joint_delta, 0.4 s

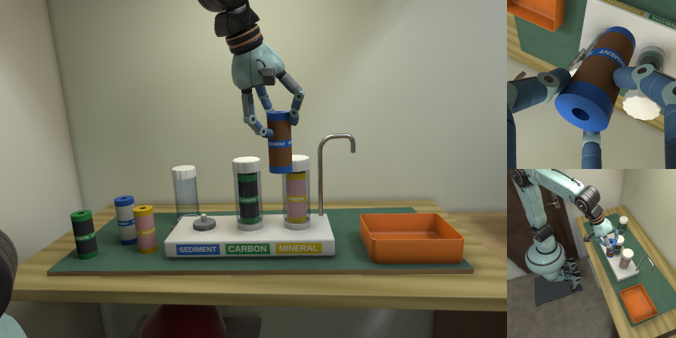R joints 57 -3 99 13 55 -132, 296 -386 310, 29 -32 -90, 35 91 -21, 42, tips 0 -29 146, 26 15 146, -24 14 146. Torso joints 255. Base. Camera -383 -359 385, 97 4 -23, 2 -100 -6

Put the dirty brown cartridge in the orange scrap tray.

R538626422497451514485t500512495i482490492m517490493
